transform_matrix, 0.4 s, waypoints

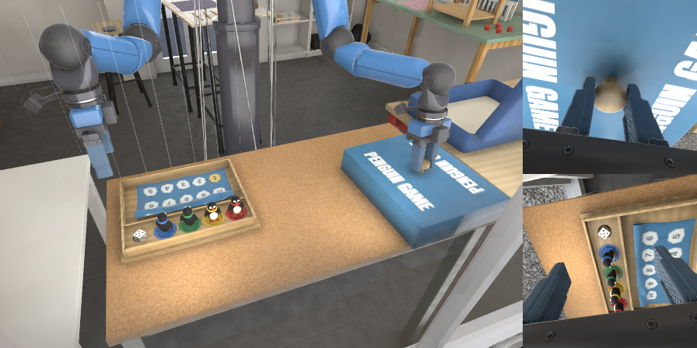R 621 -273 231, 11 4 -99, -95 -28 -12, 94. L 512 485 101, 19 6 -98, -34 94 0, 33. Base. Camera 1199 23 655, -77 4 -64, 5 100 0
right matrix: 0.286 -0.951 0.113 0.621 -0.958 -0.284 0.038 -0.273 -0.004 -0.119 -0.993 0.231; gripper: 0.094
left matrix: -0.922 -0.337 0.191 0.512 -0.331 0.942 0.063 0.485 -0.201 -0.005 -0.980 0.101; gripper: 0.033
base: 0.000 0.000 0.000

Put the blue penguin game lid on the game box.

right matrix: 0.286 -0.951 0.113 0.621 -0.958 -0.284 0.039 -0.273 -0.005 -0.119 -0.993 0.231
left matrix: -0.923 -0.332 0.192 0.512 -0.327 0.943 0.062 0.482 -0.202 -0.005 -0.979 0.159; gripper: 0.000
